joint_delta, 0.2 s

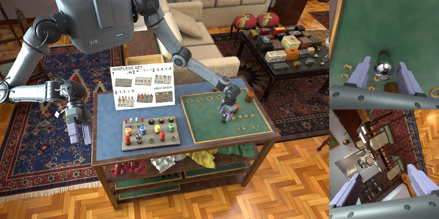R joints 12 52 -25 135 -8 -79 -5, 525 -291 1295, 85 -22 -47, -37 38 -85, 94. L joints 24 21 28 44 -19 -74 69, 479 556 900, 0 0 -100, -100 9 0, 55. Torso joints 666. Base. Camera 1104 -262 2030, -57 33 -75, 50 87 0

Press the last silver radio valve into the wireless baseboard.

R500501499500500500501500 L500500500500500500500494
